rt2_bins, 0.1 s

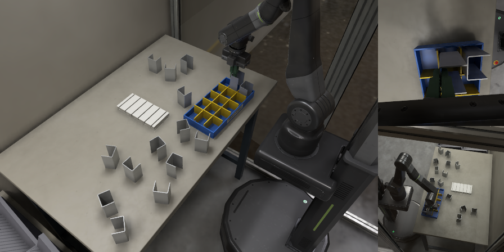R 419 -132 101, -1 0 -100, -100 6 1, 2. Base. Camera -22 839 960, 38 -54 -75, -82 -57 0

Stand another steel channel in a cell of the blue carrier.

0 128 128 121 128 128 128 255 128 128 128
